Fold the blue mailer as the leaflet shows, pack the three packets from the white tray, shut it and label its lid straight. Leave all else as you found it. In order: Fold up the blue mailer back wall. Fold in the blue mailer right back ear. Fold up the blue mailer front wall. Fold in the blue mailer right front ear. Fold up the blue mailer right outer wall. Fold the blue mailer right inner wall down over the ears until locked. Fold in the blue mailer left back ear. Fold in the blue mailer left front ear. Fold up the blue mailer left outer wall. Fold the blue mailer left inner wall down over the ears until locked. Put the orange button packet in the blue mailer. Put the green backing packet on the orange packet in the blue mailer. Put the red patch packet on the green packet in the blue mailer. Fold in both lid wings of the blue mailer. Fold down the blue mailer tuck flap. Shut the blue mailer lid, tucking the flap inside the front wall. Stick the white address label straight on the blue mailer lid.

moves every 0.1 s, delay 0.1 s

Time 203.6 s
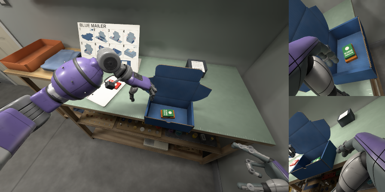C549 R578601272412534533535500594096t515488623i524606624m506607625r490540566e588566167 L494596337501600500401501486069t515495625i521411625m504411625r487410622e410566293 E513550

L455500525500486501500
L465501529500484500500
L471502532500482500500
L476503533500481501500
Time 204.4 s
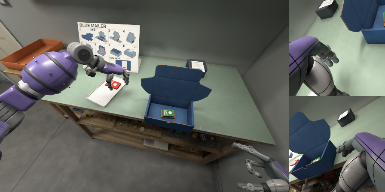C549 R578601272412535533535500594096t515488623i524606624m506607625r490540566e588566167 L467597362500600499420500440069t515495625i521411625m504411625r487410622e405562290 E513550

L481503533501481501500
L481503533501481501500
L481504533500481500500
L482508533501482500500
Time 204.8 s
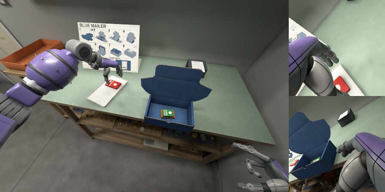C549 R578601272412535533535500594096t515488623i524606624m506607625r490540566e588566167 L458599376500600499440500420069t515495625i521411625m504411625r487410622e409562294 E513550

L483515530501483501500
L488528520501488501500
L495536510501494500500
L499526503
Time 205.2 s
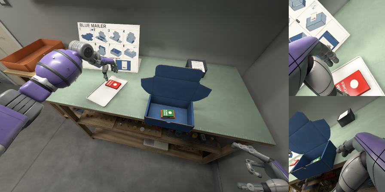C549 R578601272412535533535500594096t515488623i524606624m506607625r490540566e588566167 L452607387500600500458500409069t515495625i521411625m504411625r487410622e414565296 E513550

L500510500500500501500
hold
hold
hold
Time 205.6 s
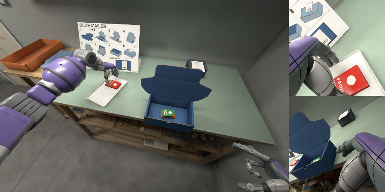C549 R578601272412535533535500594096t515488623i524606624m506607625r490540566e588566167 L452612387500600500459500409069t515495625i521411625m504411625r487410622e415566296 E513550

hold
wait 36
L499509500
L498518500
L498520500
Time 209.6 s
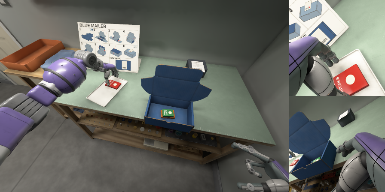C549 R578601272412534533535500594096t515488623i524606624m506607625r490540566e588566167 L452616387500600500458500409069t515495625i521411625m504411625r487410622e415567296 E513550

L499517500500499500500
L500513500
L500511500
hold
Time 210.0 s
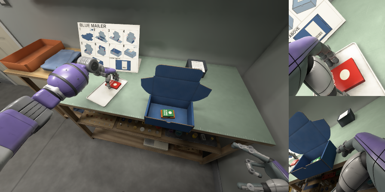C549 R578601272412534533535500594096t515488623i524606624m506607625r490540566e588566167 L451622387500600500459500409069t515495625i521411625m504411625r487410622e417569296 E513550

hold
L499502500500500500500
hold
hold
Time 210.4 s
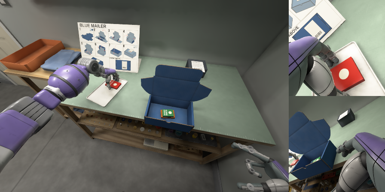C549 R578601272412534533535500594096t515488623i524606624m506607625r490540566e588566167 L451622387500600501459501409069t515495625i521411625m504411625r487410622e417569295 E513550

hold
hold
hold
Lm499499501
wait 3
Lt500497500i500504500m500504500r500504500
Lt500496500i500505500m500505500
Lr500504500
L500502499t500496500i500505500m500505500r500504500
Lt500496500i500505500m500505500r500505500
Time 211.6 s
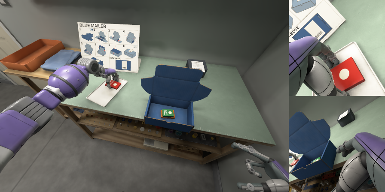C549 R578601272412534533535500594096t515488623i524606624m506607625r490540566e588566167 L451622388500600501459501409062t515492625i521416625m504415625r487414622e417569295 E513550

Li500505500m500505500
Lt500496500i500505500m500505500r500505500
Lt500496500i500505500m500505500r500505500
Lt500496500i500501500m500505500r500505500
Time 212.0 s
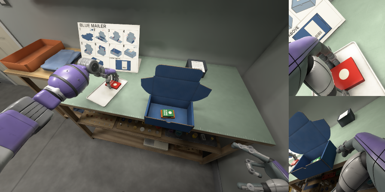C549 R578601272412534533535500594096t515488623i524606624m506607625r490540566e588566167 L451622387500600500459500409054t515490625i521421626m504420625r487420622e417569295 E513550

Lt500501500m500505500r500506500
Li500499500m500501500r500501499
Lt501492500i500505500m500501500r500502499
Lt501483498i500509498m500503499r501503499
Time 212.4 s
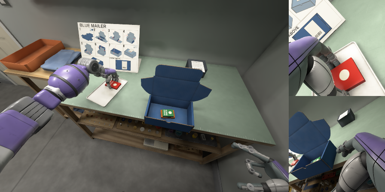C549 R578601272412534533535500594096t515488623i524606624m506607625r490540566e588566167 L451622387500600500459500409054t515491625i521422626m504423625r487424622e417569295 E513550

Lt501476497i500513498m500505499
Lm500506499
Lt501477497i499514498m500507499
hold
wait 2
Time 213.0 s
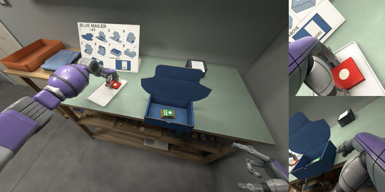C549 R578601272412534533535500594096t515488623i524606624m506607625r490540566e588566167 L452622387500600500459500409049t516488625i521424625m504424625r488424622e417569295 E513550

hold
hold
hold
hold
hold
Lt500477496r500504500
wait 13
Lt499477496i500514498m501507498r500504499
hold
hold
hold
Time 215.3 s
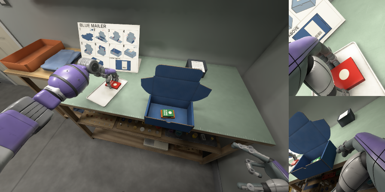C549 R578601272412534533535500594096t515488623i524606624m506607625r490540566e588566167 L451622387500600501459501409049t515488625i521424625m504424625r487424622e417569295 E513550

L499502499
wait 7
L499486499e494492502
L500469498
L504461494500504500500
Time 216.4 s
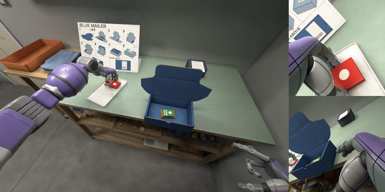C549 R578601272412534533535500594096t515488623i524606624m506607625r490540566e588566167 L451616387500600500459500409049t515488625i521424626m504424625r487424622e415567296 E513550

L509466485500509500500
L514476476500514500500
L518486470499517500500
L520491467499519500500
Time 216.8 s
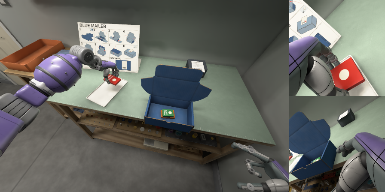C549 R578601272412534533535500594096t515488623i524606624m506607625r490540566e588566167 L457605378500600500443500418049t515488625i521424626m504424625r487424622e409564293 E513550

L519492468500519500500
L520492467500519499500
L520492467499519499500
L520493466499519500500
